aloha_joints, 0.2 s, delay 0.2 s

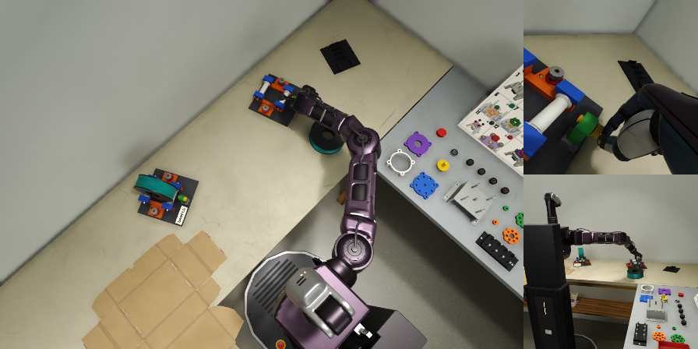R joints 82 61 -105 64 56 -56 94, 551 -524 79, 13 5 -99, 33 -94 0, 0, tips 13 35 103, 14 45 104, 5 37 61, -8 34 54, -18 33 49. Torso joints 690. Base. Camera 172 45 1305, 21 -20 -96, -70 -71 -1
[1.428, 1.071, -1.837, 1.109, 0.978, -0.975, 1.648, 0.00, 0.013, 0.035, 0.103, 0.014, 0.045, 0.104, 0.005, 0.037, 0.061, -0.008, 0.034, 0.054, -0.018, 0.033, 0.049, 0.690, 0.000, 0.000, 0.000]

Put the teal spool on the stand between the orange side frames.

[1.425, 1.054, -1.833, 1.082, 0.986, -0.972, 1.637, 0.00, 0.012, 0.031, 0.105, 0.013, 0.048, 0.106, 0.005, 0.036, 0.062, -0.008, 0.034, 0.055, -0.018, 0.033, 0.049, 0.690, 0.000, 0.000, 0.000]
